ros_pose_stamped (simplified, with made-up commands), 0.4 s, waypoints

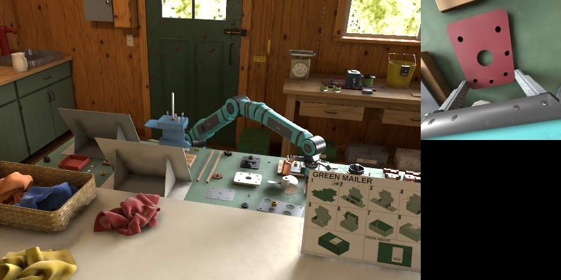R 724 759 16, 0 0 -100, 100 -1 0, 101. Base. Camera 2351 628 967, -89 -20 -41, -22 97 2
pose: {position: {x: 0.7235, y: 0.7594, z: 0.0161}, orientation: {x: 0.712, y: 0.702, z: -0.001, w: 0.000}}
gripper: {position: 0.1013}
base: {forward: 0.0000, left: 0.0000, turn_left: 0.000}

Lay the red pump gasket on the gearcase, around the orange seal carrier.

pose: {position: {x: 0.7186, y: 0.6881, z: 0.1286}, orientation: {x: 0.550, y: 0.835, z: -0.004, w: 0.019}}
gripper: {position: 0.0929}
base: {forward: 0.0000, left: 0.0001, turn_left: 0.000}
